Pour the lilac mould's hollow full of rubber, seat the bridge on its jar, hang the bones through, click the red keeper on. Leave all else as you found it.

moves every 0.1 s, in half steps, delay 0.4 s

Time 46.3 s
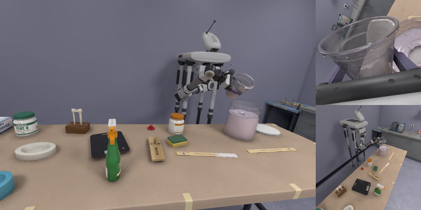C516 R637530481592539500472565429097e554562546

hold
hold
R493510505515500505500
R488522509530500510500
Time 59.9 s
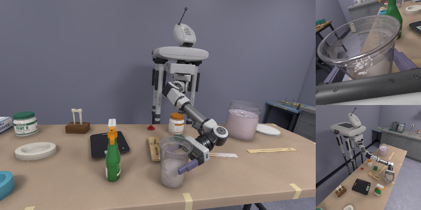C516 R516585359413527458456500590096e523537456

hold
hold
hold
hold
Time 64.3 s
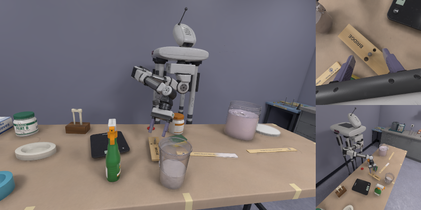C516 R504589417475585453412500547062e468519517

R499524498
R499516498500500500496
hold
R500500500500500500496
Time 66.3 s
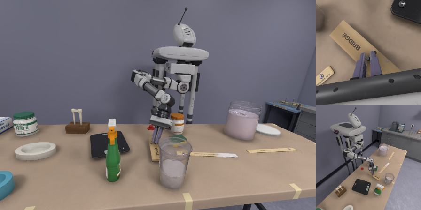C516 R503598414475585453412500547010e467525514

R552402516501478502500
R567404523500470500500
R574408525500466500500e500486517
R574410525500466500500e496498512
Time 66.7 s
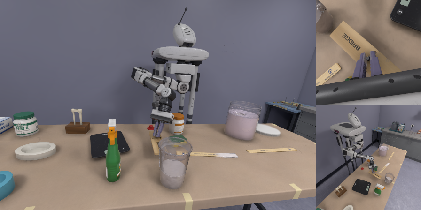C516 R505587415477585452410500543010e468521515

R577410526500466500500
R579412527500466500500
R584418529500464500500
R592424531502462499500
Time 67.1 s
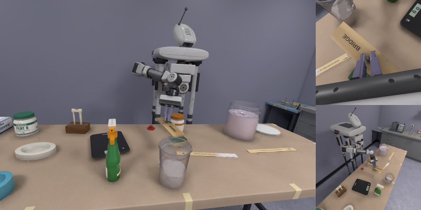C516 R518568420487585448403500524010e469512520

R599434532502462499500e508502467
R602442535499462498500e509518451
R607454537499462498500e514512447
R610462540500464500500e523492448
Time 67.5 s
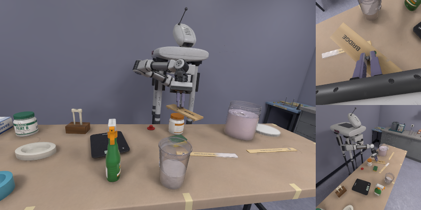C516 R534550425500585447400499500010e470509520

R613476542500464500500
R616484543500464500500
R616492543499464498500
R616498543501466497500e544502425
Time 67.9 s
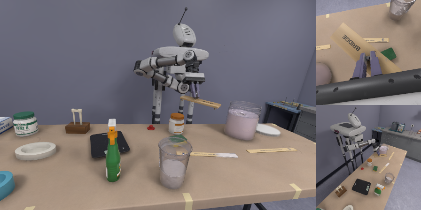C516 R555539433514585449404500473010e473509512

R614500543502466499500e551516411
R616502543500466500500e561508414
R616500543500466500500
R614500545499466498500e576502425
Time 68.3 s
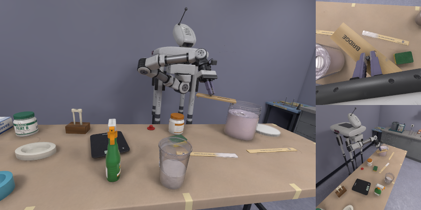C516 R579536442527584454413500450010e480506500

R614500545499466498500e584518418
R614502543499466498500e589512426
R611500542500468500500e589494443
R603498543500470500500
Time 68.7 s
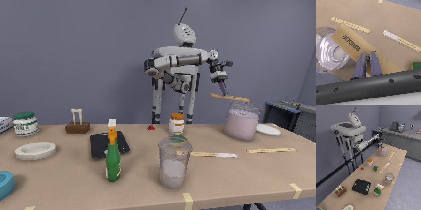C516 R602536451536585462428500431010e492506484

R585498535499474498500
R561498525499480498500
R533500513
hold
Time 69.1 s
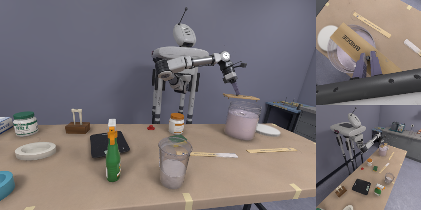C516 R626536460544585471446500416010e510507469

hold
hold
hold
hold
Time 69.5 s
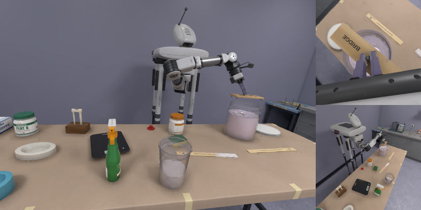C516 R637536464548585476456500410010e522506464

hold
hold
R498518501499504496500
R496536501497506493500
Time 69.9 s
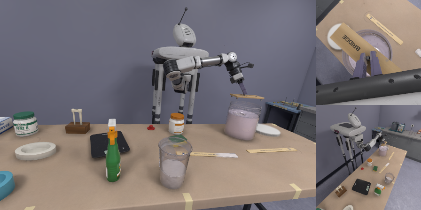C516 R636536464548585476456500410010e522506464

R496542501497506493500
R497534499498504494500
R500526500499504496500
R500522500
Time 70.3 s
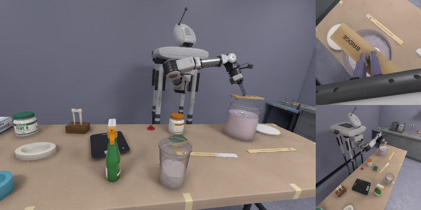C516 R636539464549584475454500411010e521506464

R500520500
R500520500
R500514500
hold
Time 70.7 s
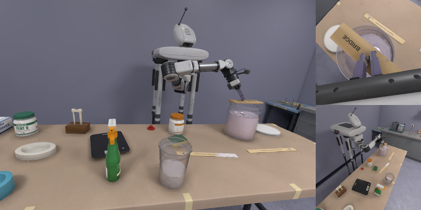C516 R636545465551581472452500413010e518509464

hold
R500506500499500503526
hold
hold
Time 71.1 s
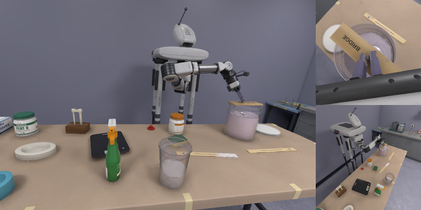C516 R636548465551581472451501413010e518510464

R500502500
hold
hold
hold
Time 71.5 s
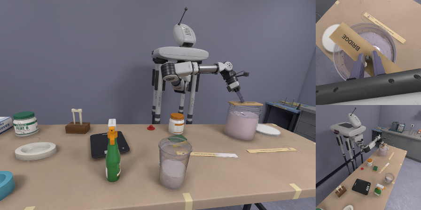C516 R636549465551581472451500413026e518510464

hold
hold
R496478501
R491458504500500500514
